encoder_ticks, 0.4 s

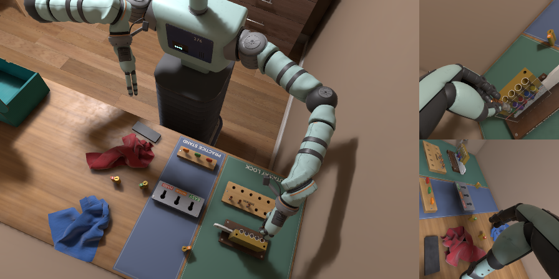R joints 95 65 -44 134 -126 104 -154, 381 -82 304, 0 0 -100, 83 56 0, 81, tips 13 -10 103, 18 89 104, 3 90 105. L joints 84 85 -78 72 112 -57 24, 614 480 172, -1 -1 -100, -100 -1 1, 3, tips 13 -32 104, 20 -47 105, 6 -48 105. Torso joints 219. Base. Camera 821 271 975, -46 -6 -89, -37 92 12
3128,2783,1551,3567,619,3234,295,81,13,-10,103,18,89,104,3,90,105,2999,3011,1162,2873,3326,1404,2316,3,13,-32,104,20,-47,105,6,-48,105,219,0,0,2048

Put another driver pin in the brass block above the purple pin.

3129,2783,1553,3569,620,3235,296,81,13,-10,103,18,89,104,3,90,105,2992,2946,1171,2778,3328,1409,2276,0,14,-43,100,19,-41,103,5,-41,102,219,0,0,2048
